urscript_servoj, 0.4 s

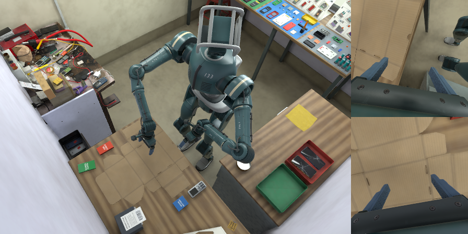R joints 84 8 -112 75 77 -63 77, 519 -5 92, 21 -1 -98, -5 -100 0, 100. L joints 82 48 -127 137 29 -60 19, 305 134 89, 32 -21 -93, -95 -2 -32, 100. Torso joints 477. Base. Camera 827 578 1503, -35 -38 -86, -75 66 2
servoj([1.4738, 0.1333, -1.9583, 1.3158, 1.3516, -1.1034, 1.3475]) # right
rq_move(22) # right
servoj([1.4295, 0.8333, -2.2134, 2.3944, 0.5032, -1.0432, 0.3376]) # left
rq_move(23) # left
set_torso([0.477])
set_base([0.000, 0.000, 0.0000])

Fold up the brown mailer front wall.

servoj([1.3636, 0.0894, -1.9868, 1.1805, 1.3016, -1.0192, 1.3021]) # right
rq_move(71) # right
servoj([1.2200, 0.8420, -2.1835, 2.3904, 0.1494, -1.1718, 0.4359]) # left
rq_move(69) # left
set_base([0.000, 0.000, 0.0001])
